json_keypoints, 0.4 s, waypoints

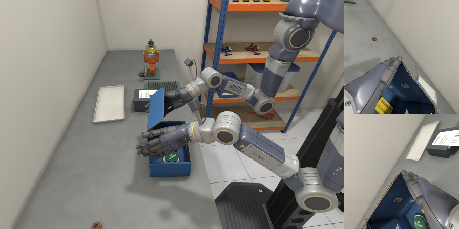R 551 -40 187, 49 84 -24, 70 -55 -45, 29, tips 55 104 74, 27 143 97, 4 154 102, -18 145 97, -39 123 86. L 550 37 189, 52 -82 -25, -69 -57 45, 30, tips 56 -103 75, 27 -143 97, 4 -153 102, -18 -144 97, -40 -124 84. Base. Camera 494 525 616, 2 -79 -61, -100 -3 1
{"right": {"points": [492.0, -140.2, 215.8, 533.8, -26.5, 197.7, 568.6, -53.5, 175.4], "thumb": [55.4, 104.1, 74.4], "index": [26.7, 143.4, 97.2], "middle": [4.3, 153.5, 102.0], "ring": [-17.7, 145.1, 97.4], "little": [-39.1, 122.9, 85.6]}, "left": {"points": [488.2, 135.8, 218.3, 533.3, 23.3, 199.9, 567.6, 51.7, 177.8], "thumb": [56.3, -103.3, 75.0], "index": [26.5, -143.0, 97.3], "middle": [3.9, -153.2, 101.5], "ring": [-18.0, -144.4, 97.3], "little": [-40.4, -123.5, 83.7]}, "base": [0.0, 0.0, 0.000]}

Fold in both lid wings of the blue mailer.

{"right": {"points": [471.1, -133.9, 193.3, 512.8, -19.1, 181.6, 552.8, -46.8, 165.2], "thumb": [56.0, 102.0, 77.1], "middle": [4.4, 153.5, 102.2], "ring": [-17.7, 143.5, 98.8], "little": [-39.7, 122.5, 85.7]}, "left": {"points": [467.7, 129.5, 194.3, 513.2, 16.4, 181.8, 551.3, 44.4, 166.1], "thumb": [53.4, -103.3, 76.6], "index": [26.6, -143.1, 97.2], "ring": [-18.0, -144.4, 97.2], "little": [-39.6, -121.2, 86.8]}, "base": [0.1, 0.0, 0.000]}
